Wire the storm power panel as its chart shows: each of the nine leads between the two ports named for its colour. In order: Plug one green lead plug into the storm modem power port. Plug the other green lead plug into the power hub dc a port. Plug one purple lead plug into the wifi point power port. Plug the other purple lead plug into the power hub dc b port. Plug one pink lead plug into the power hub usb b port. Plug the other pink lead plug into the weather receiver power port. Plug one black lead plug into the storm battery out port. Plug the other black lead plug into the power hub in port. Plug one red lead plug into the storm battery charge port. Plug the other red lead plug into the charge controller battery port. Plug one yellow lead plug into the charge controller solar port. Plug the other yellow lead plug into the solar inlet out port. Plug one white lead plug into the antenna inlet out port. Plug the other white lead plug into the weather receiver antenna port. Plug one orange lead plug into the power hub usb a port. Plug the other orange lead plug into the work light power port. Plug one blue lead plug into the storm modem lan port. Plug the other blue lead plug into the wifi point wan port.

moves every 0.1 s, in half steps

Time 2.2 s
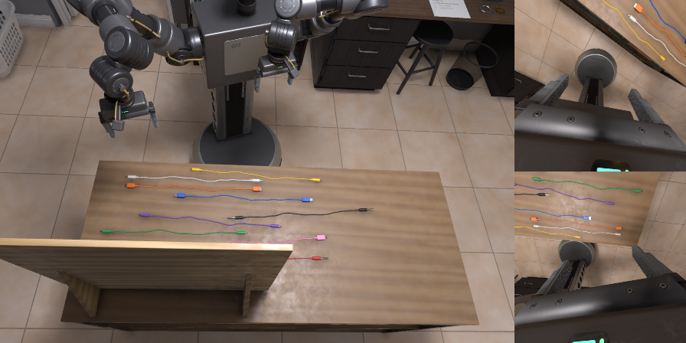C562 R428715389500600500406500467110e406652448 L531733451500600500406500467110e591657472

hold
R500496500 L500496500
R500484500e500484500 L500484500e500484500
R500468500e499468499 L501470501e501468499
R501456501e500458500 L501458501e500458500
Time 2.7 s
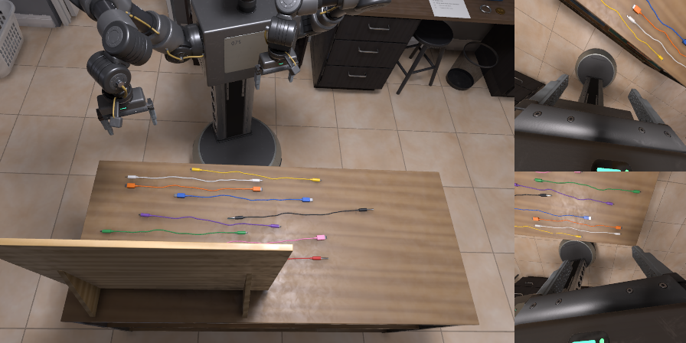C562 R428712389500600500406500467110e407648448 L531730451500600500406500467110e591653472

R500448503e506454503 L501448501e499454504
R500450500e506454503 L500448500e499454504
R500454500e504456501 L500454500e500456503
R500458500e501458501 L500458500e499458501
R500462500e499460499 L500462500e500460500
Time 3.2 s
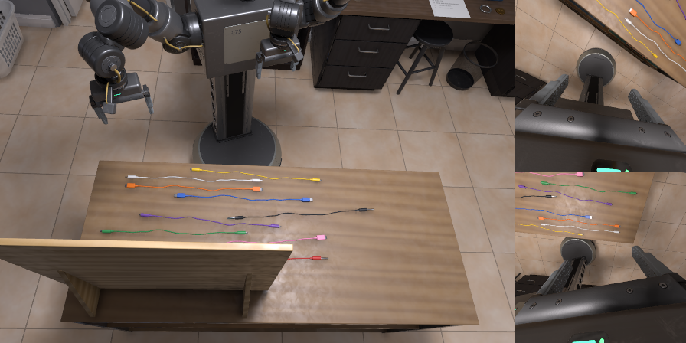C562 R428699389500600500406500467110e408636449 L531717451500600500406500467110e591641473

R500460500e499460499 L500460500e500460497
R500458500e500460500 L500458500e500460500
R501460501e500460500 L500460500e500460500
R501464501e497462500 L500464500e500462497
R500472500e489466498 L500474500e501466493
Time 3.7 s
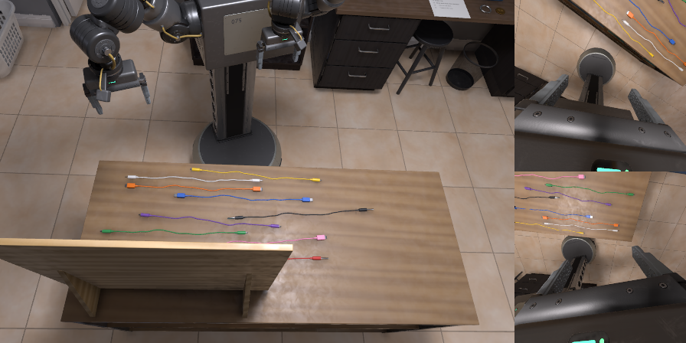C562 R428687389500600500406500467110e407625449 L531705451500600500406500467110e591630473

Re491480498 L500486500e501480493
hold
R500500500
hold
hold
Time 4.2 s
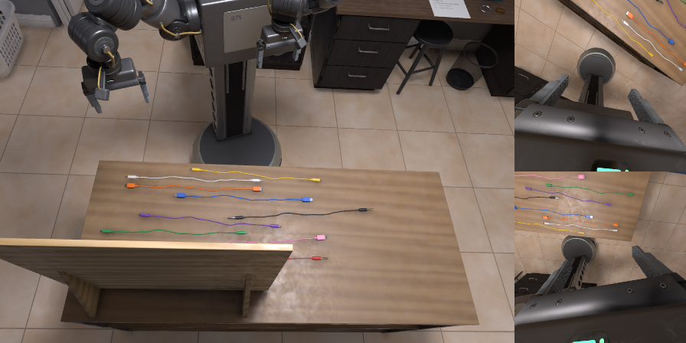C562 R428687389500600500406500467110e406623448 L531704451500600500406500467110e591628472

hold
hold
L497500497499496501500
L495502493499492504500
L495506490497488506500
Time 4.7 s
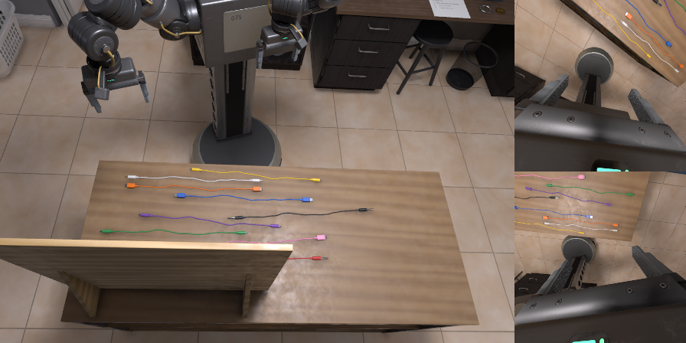C562 R428686389500600500406500467110e406622448 L530705450498600499407498463110e592628472

L494506486498484509500
L489506482496478510500
L485508478495472514500
L483510477495468517500
L485510472498464520500
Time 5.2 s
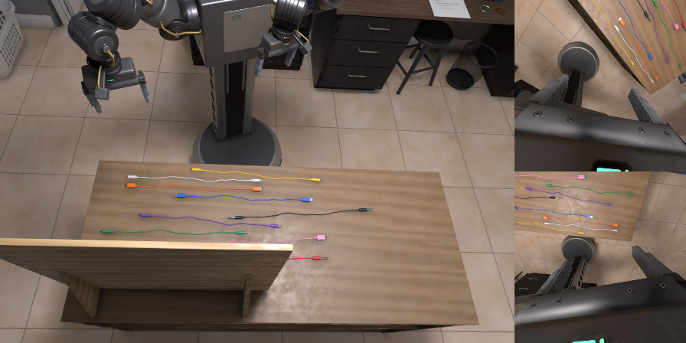C562 R428686389500600500406500467110e406622448 L527707444487599494420486442110e596633468

L483510468500460521500
L480510466500454524500
L477508463501450528500
L477506460503446532500
L477506457506442535500
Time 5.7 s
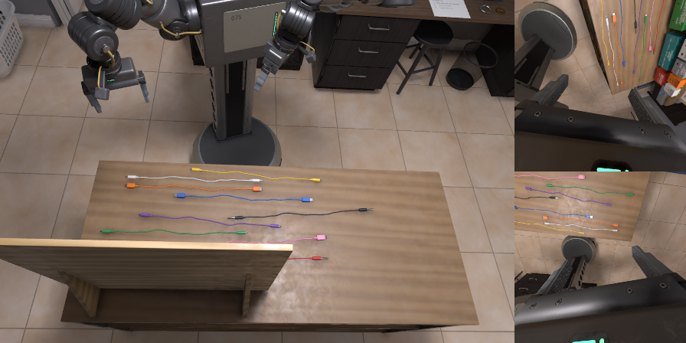C562 R428686389500600500406500467110e406622448 L521709435469594486455472415110e604643462

L479506454510438539500
L482502451515434543500
L485502448518430546500
L488500445521426549500
L492500447526428551500
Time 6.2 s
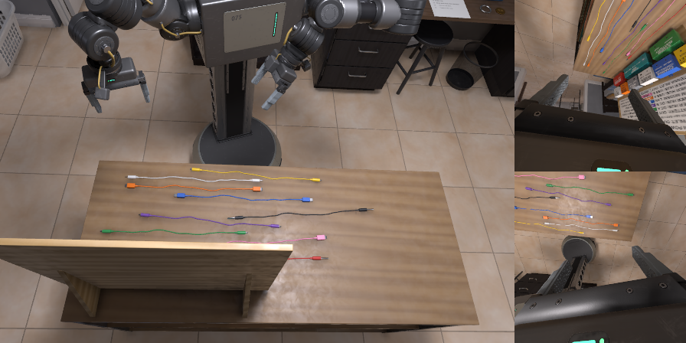C562 R428686389500600500406500467110e406622448 L516710420445578470532486406110e613659457

L497498443529428554500
L506500440532424559500
L514500440535424562500
L521502441538426565500
L527504441539428568500
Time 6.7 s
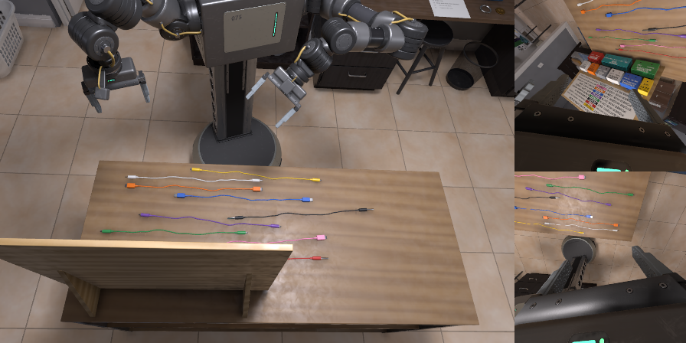C562 R428686389500600500406500467110e406622448 L520710404435556449576546454110e623678455

L537506442541426570500
L546510444541428570500
L553514445540430575500
L559520451537434575500
L566524454537436575500
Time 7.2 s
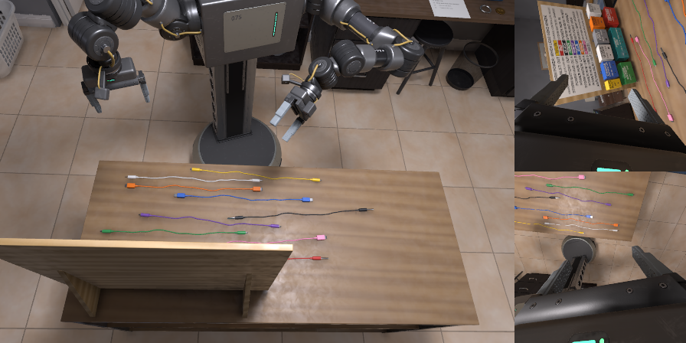C562 R428686389500600500406500467110e406622448 L534714389444538426533592522110e631698458

L570528459536436573500
L573532464533438574500
L575534471527442571500
L577538478524444568500
L576538485521446566500e514548526
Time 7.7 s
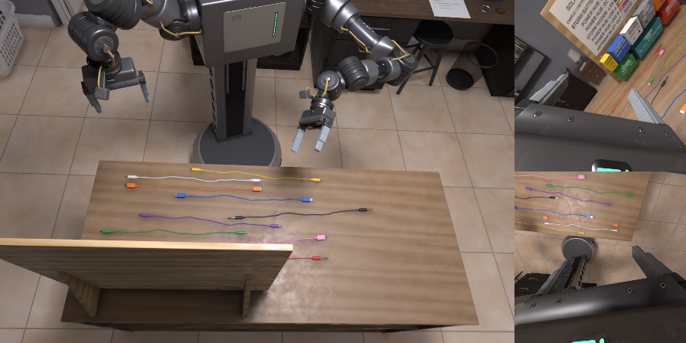C562 R428686389500600500406500467110e406622448 L554724381468531410452577543110e636716464

L575542489517448562500e514542526
L573542494514450559500
L569542498512454555500
L565538503509458552500
L560538506506460546500e508532527
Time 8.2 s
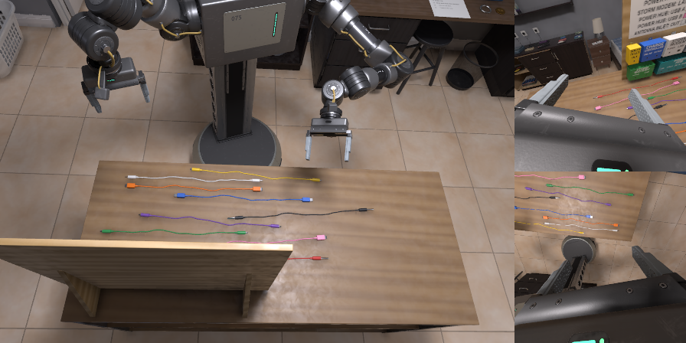C562 R428686389500600500406500467110e407623448 L571734380491531405410538521110e639727472

L553534507505464539500e505524521
L549530509504468534500e508522518
L540528509501474528500e504518520
L533522508500478524500e505516518
L527518509501482520500e501514511
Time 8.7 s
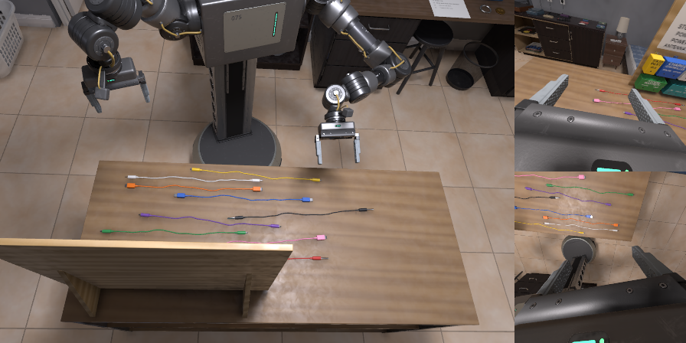C562 R428686389500600500406500467110e406622448 L584742382508533406400506493110e641733477

L520514508501486514500e499510507
L513508504500490508500e500506503
L506504503
hold
hold
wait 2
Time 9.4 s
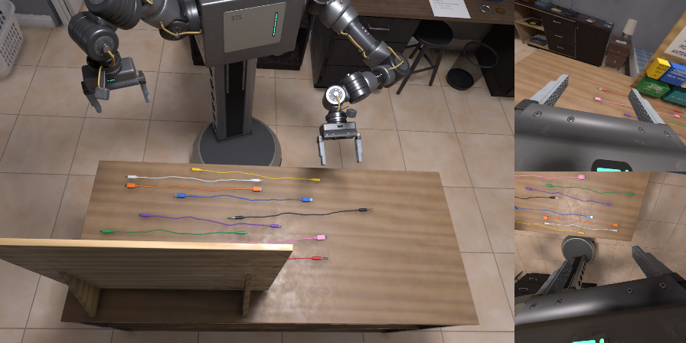C562 R428686389500600500406500467110e406622448 L587744383512534407401500488110e641735479

R496502499500498500500 L500500500
R490506496499492499500
R484512494497488497500
R477518493496482496500
R473524491494478495500
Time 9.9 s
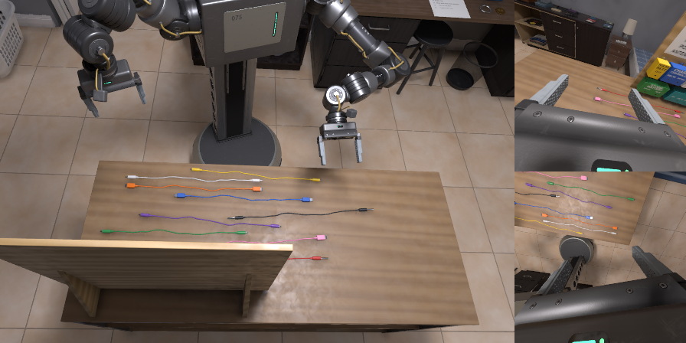C562 R425689388502600498409501459110e402624449 L587744383512534407401500488110e641735479

R471530487490472493500
R468536484488466492500
R467544483487462494500
R471550482484458491500 L500500500
R476556478480454490500
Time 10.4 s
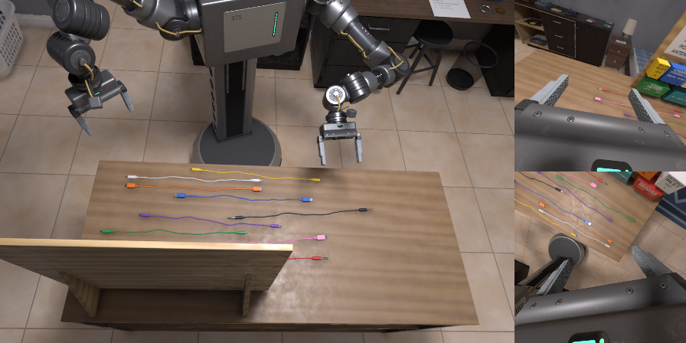C562 R417698384510599490424501434110e387634451 L587744383512534407401500488110e641735479

R485562475477450490500
R493568475473446489500
R506570473467444489500
R521572471463442488500
R538570470457442488500
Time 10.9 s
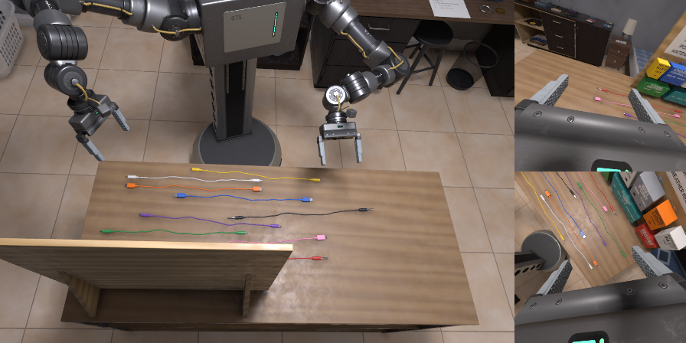C562 R416716377529593475465486408110e369656452 L587744383512534407401500488110e641735479

R555564472453444487500
R572554474447444487500
R589544473443448486500e470624491
R602530468438458484500e481628485
R607514460435474482500e495636482
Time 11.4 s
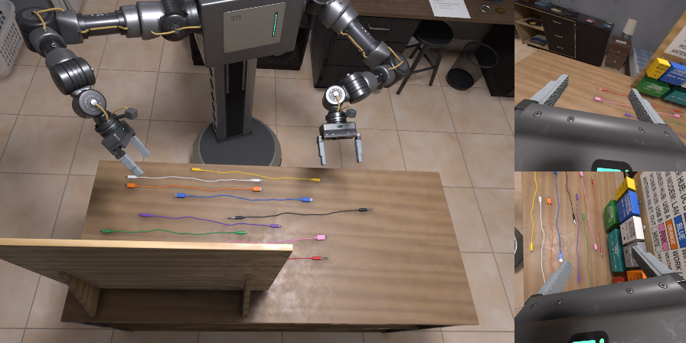C562 R437732368559567455509439421110e359689450 L587744383512534407401500488110e641735479

R607498448437496475500e507642474
R595482443445516469500e521636471
R578468447457528464500e533620470
R565468459467536462500e540610471
R552470469478540461500e547604470
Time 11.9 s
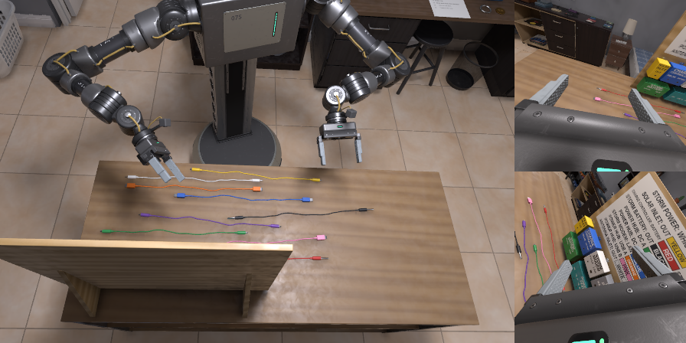C562 R459728356564526427485412455110e365723442 L587744383512534407401500488110e641734479

R540478480490542461500e557598468
R525486488500542459500e562590470
R510498492509544457500e564580472
R491512492521544457500e561566475
R476526491528544458500e554552479
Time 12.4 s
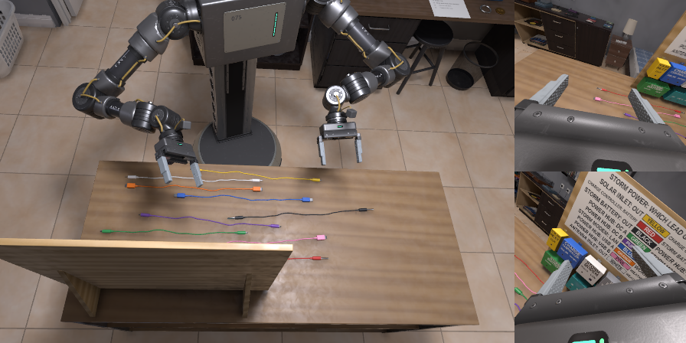C562 R466725351532507406436429473110e381745434 L587744383512534407401500488110e641735479

R467538494531540458500e547540481
R469550501534536460500e542534484
R473558508535532464500e541528488
R484562515538528467500e536526487
R492564520537522469500e533520487
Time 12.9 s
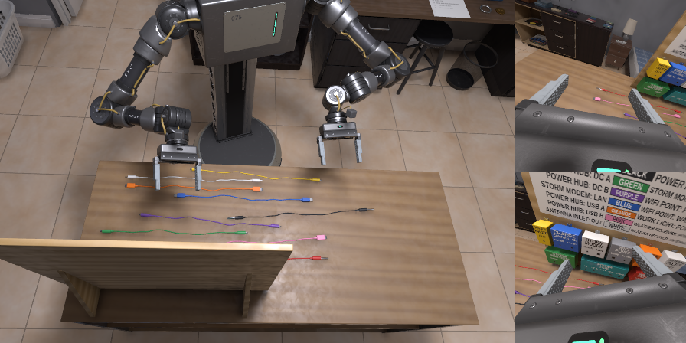C562 R460739353508531405409464480110e392754430 L587744383512534407401500488110e641735479

R500562524534518472500e528514487
R504558525533516476500e524512489
R507552525530512479500e521508489
R511546526527508482500e519508491
R514538526522506485500e517506494
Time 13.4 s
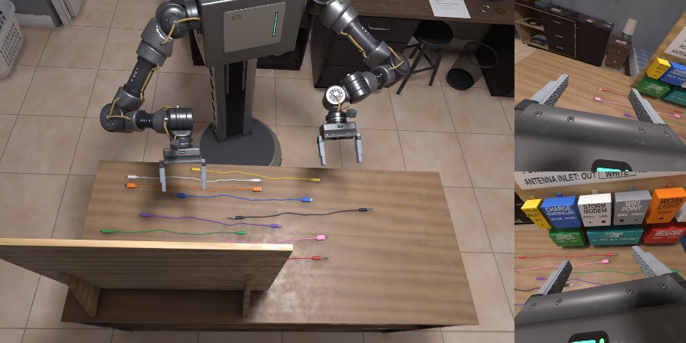C562 R462754360507556418401491485110e399758428 L587744383512534407401500488110e641735479

R512528522518504489500e513504495
R511522518514504491500e511504497
R506514511510502492500e508504497
R502506504e503500497
R501502501e501500499
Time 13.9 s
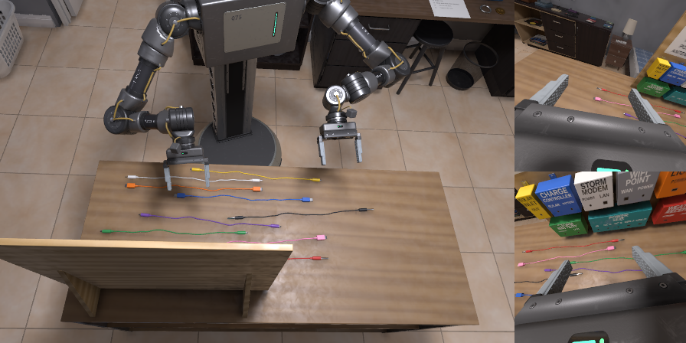C562 R464759364510564424401501487110e401759427 L587744383512534407401500488110e641735479

hold
hold
hold
B500500498
B500500493
B500500486
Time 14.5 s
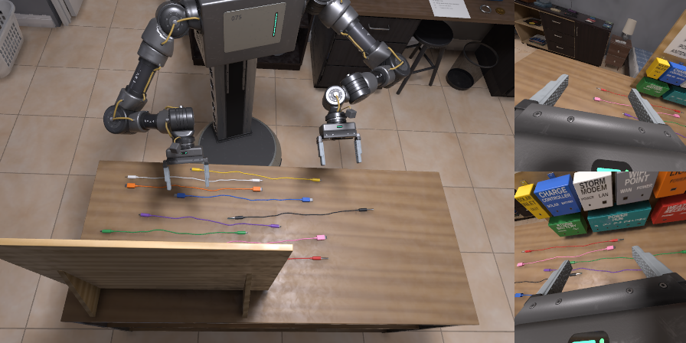C562 R463759365509564424401500488110e400759428 L586744383511534407401500488110e640735477

B500500478
R497500500 B500500470
R496500502 L497500500 B500500463
L497500500 B500500456
R497500500500502500500 B500500450
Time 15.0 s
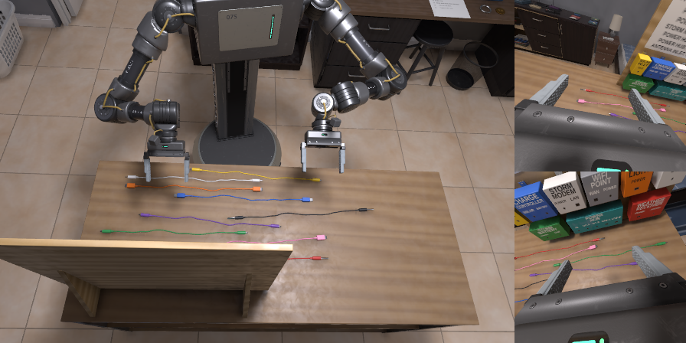C562 R443759371500564423400500500110e389759441 L568744373499534406400500501110e634735461

L499498499 B500500445
B500500439
R499500501 L497500500 B500500434
B500500430
B500500426
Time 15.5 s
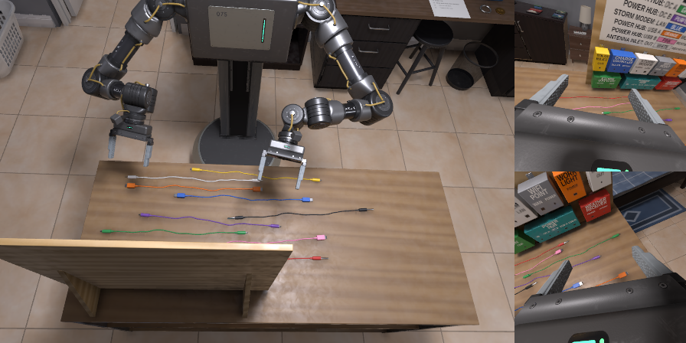C562 R408760389481564426403500525110e372759470 L530744362477534409403500524110e614735431

B500500422
B500500420
B500500420
B500500418
B500500418
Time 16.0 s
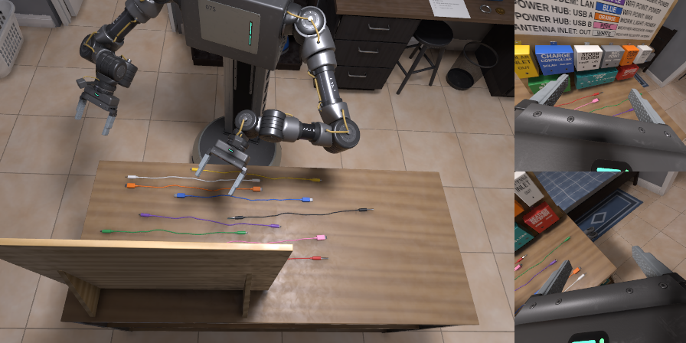C562 R372760423460564435415500553110e362759511 L479744361451534420415500552110e581735401

L500498500 B500500417
B500500418
B500500421
L501500501 B500500422
B500500426
